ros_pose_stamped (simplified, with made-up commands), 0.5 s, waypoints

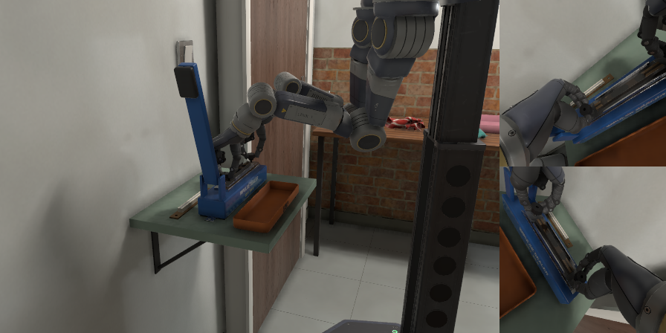R 440 -87 99, 0 0 -100, 97 24 0, 19, tips 15 30 124, 24 62 125, 6 65 125, -10 41 57, -22 41 52. L 487 102 99, 0 0 -100, -96 28 0, 19, tips 15 -30 124, 23 -65 125, 7 -64 124, -10 -41 57, -22 -42 52. Base. Camera 275 1174 477, 13 -94 -31, -99 -13 -1
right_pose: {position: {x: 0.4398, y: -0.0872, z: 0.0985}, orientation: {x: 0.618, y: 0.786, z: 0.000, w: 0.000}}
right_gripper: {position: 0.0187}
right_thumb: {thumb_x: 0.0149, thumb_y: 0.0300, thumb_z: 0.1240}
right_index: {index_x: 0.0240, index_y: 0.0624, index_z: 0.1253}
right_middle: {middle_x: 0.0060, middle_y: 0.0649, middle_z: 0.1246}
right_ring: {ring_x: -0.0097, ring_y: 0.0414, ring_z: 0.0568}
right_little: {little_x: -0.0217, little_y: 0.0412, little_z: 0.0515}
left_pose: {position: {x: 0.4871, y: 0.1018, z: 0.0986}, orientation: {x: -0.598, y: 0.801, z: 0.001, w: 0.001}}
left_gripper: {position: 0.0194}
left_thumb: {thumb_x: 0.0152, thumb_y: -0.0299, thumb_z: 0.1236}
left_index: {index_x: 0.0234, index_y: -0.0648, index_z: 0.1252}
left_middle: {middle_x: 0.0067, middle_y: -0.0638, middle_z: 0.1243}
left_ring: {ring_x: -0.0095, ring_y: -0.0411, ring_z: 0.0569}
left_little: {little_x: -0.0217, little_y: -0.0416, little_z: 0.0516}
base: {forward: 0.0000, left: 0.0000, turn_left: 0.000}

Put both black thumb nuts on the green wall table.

right_pose: {position: {x: 0.4409, y: -0.0876, z: 0.1045}, orientation: {x: 0.616, y: 0.788, z: 0.000, w: 0.000}}
right_gripper: {position: 0.0036}
right_thumb: {thumb_x: 0.0168, thumb_y: 0.0471, thumb_z: 0.1184}
right_index: {index_x: 0.0227, index_y: 0.0545, index_z: 0.1230}
right_middle: {middle_x: 0.0055, middle_y: 0.0570, middle_z: 0.1213}
right_ring: {ring_x: -0.0107, ring_y: 0.0424, ring_z: 0.0558}
right_little: {little_x: -0.0217, little_y: 0.0422, little_z: 0.0505}
left_pose: {position: {x: 0.4869, y: 0.1019, z: 0.1060}, orientation: {x: -0.600, y: 0.800, z: 0.001, w: 0.001}}
left_gripper: {position: 0.0048}
left_thumb: {thumb_x: 0.0163, thumb_y: -0.0457, thumb_z: 0.1187}
left_index: {index_x: 0.0227, index_y: -0.0551, index_z: 0.1219}
left_middle: {middle_x: 0.0062, middle_y: -0.0567, middle_z: 0.1214}
left_ring: {ring_x: -0.0105, ring_y: -0.0421, ring_z: 0.0560}
left_little: {little_x: -0.0214, little_y: -0.0418, little_z: 0.0512}
base: {forward: 0.0000, left: 0.0001, turn_left: 0.000}
